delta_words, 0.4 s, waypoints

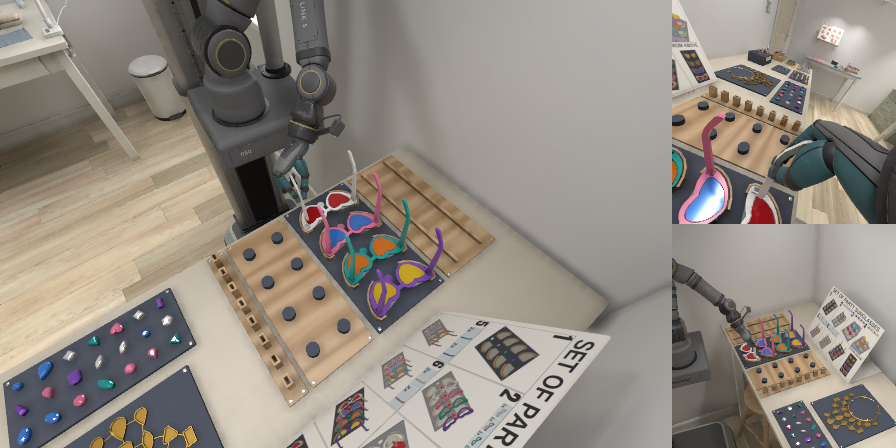R -85 496 418, 23 90 -36, -88 3 -48, 0, tips 14 31 104, 14 44 106, 6 37 55. Base. Camera 1434, -1 82 57, 100 2 0

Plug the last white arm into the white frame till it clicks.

R right 4 near 8 tipnear 3 ccw 3 tipleft 5t501506498i501494498m500500500 B500500500
